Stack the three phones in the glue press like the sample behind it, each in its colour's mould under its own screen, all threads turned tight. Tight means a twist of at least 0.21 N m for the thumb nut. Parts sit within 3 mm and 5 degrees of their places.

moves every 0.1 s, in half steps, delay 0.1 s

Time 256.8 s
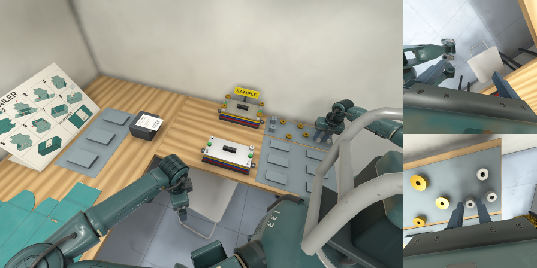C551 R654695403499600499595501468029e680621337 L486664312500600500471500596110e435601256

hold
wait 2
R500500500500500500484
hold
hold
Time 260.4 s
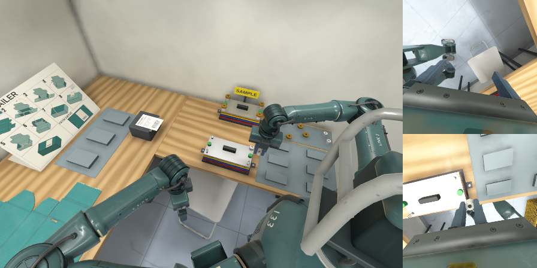C551 R565667364501600498595499468018e638611368 L486664312500600500471500596110e435601256

R461530484e461512509
R486538493
R498526499
hold
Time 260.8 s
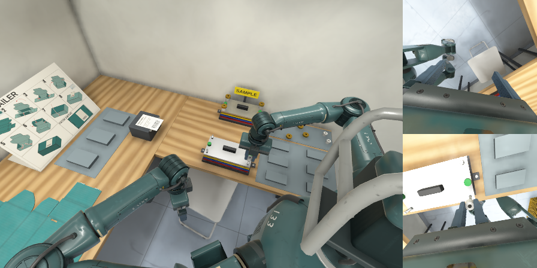C551 R555673359500600498595499468018e629613370 L486664312500600500471500596110e435601256

hold
R500500500
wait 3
R500502500
R503504499
R503508499
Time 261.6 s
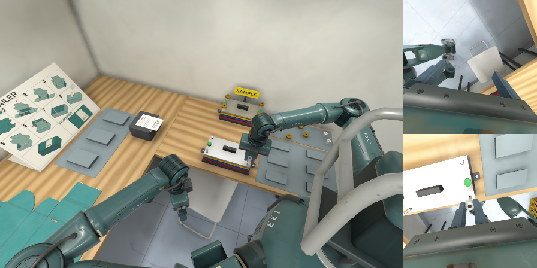C551 R555673359500600498595499468018e629613370 L486664312500600500471500596110e435601256

R503510499
R500512500
R500512500
R500512500
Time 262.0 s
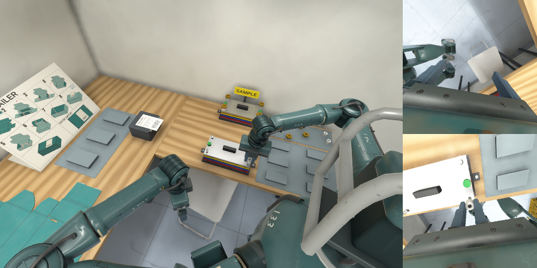C551 R556676359500600498595499468018e629614370 L486664312500600500471500596110e435601256

R500512500
R500512500
R498510499
R498510499
